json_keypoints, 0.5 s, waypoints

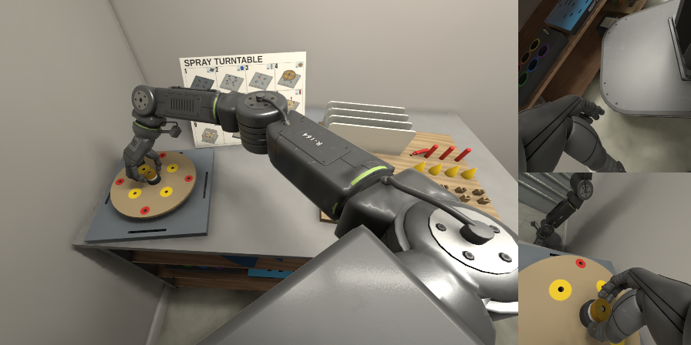R 584 31 918, 0 0 -100, -29 96 0, 36, tips 12 15 104, 20 63 106, 5 64 105, -8 34 55, -18 33 50. L 110 258 432, -30 35 -89, -57 68 46, 81, tips 13 10 103, 18 -89 104, 3 -90 105, -11 -90 102, -24 -88 86. Base. Head -32 52. Camera 117 -39 1377, 52 -33 -79, -53 -85 0
{"right": {"points": [584.3, 31.0, 1038.1, 592.2, 4.1, 918.1, 576.3, 57.5, 918.0], "thumb": [12.4, 15.2, 104.4], "index": [20.1, 63.2, 105.7], "middle": [5.3, 63.8, 105.1], "ring": [-8.4, 33.5, 55.0], "little": [-17.9, 32.9, 49.7]}, "left": {"points": [146.6, 215.5, 537.9, 81.5, 291.9, 455.0, 139.0, 223.7, 408.3], "thumb": [12.6, 10.3, 103.3], "index": [17.7, -89.0, 104.3], "middle": [3.3, -89.5, 105.2], "ring": [-10.5, -90.1, 102.1], "little": [-23.7, -87.9, 85.7]}, "base": [0.0, 0.0, 0.000], "head": [-0.562, 0.903]}

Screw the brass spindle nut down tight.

{"right": {"points": [584.3, 31.7, 1038.1, 588.2, 17.7, 918.1, 580.6, 44.6, 918.0], "thumb": [13.6, 32.3, 101.7], "index": [18.7, 48.7, 104.2], "middle": [5.3, 52.4, 103.6], "ring": [-8.4, 33.6, 54.6], "little": [-17.4, 32.9, 48.9]}, "left": {"points": [146.5, 214.9, 538.2, 81.6, 291.4, 455.3, 139.1, 223.3, 408.5]}, "base": [-0.2, -0.3, 0.000]}
